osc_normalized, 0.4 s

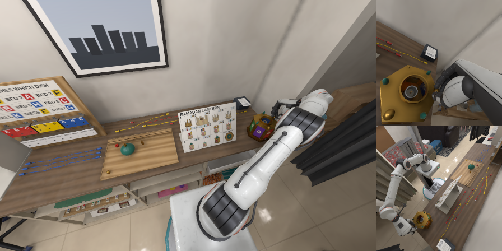R 498 -664 951, 2 0 -100, 97 -26 1, 8, tips 25 54 176, 30 85 177, 6 80 177, -14 59 88, -30 58 79. Base. Head -15 48. Camera 17 133 1597, 65 -17 -74, -26 -97 0

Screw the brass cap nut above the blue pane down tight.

[0.000, 0.000, 0.000, 0.000, 0.000, 0.000, 0.83, 0.020, -0.124, 0.036, 0.009, 0.093, 0.017, -0.041, 0.043, 0.023, 0.000, 0.000, 0.000, 0.000, 0.000, 0.000, 0.000, 0.000, 0.000, 0.000, 0.000]
